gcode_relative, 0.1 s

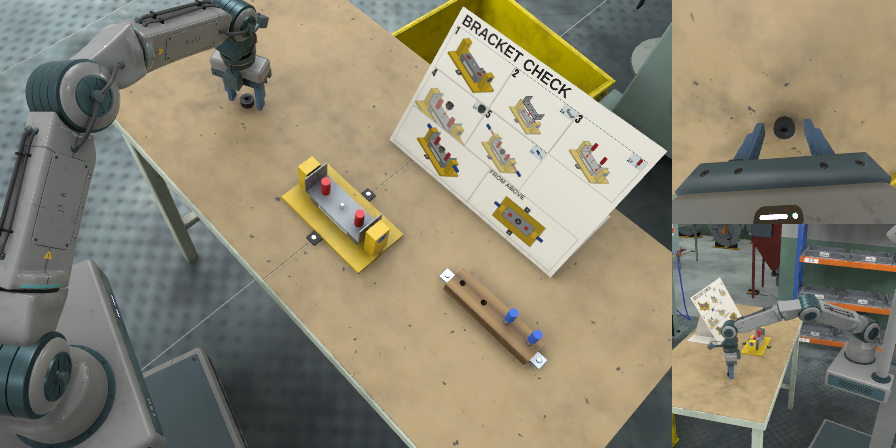R 561 445 23, 0 0 -100, 66 -75 0, 56. Base. Camera 342 -366 1013, 23 41 -88, 89 -45 2

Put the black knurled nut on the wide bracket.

G91 G1 X0.0 Y0.2 Z-0.5 A0.0 B0.0 C0.0 S15.5
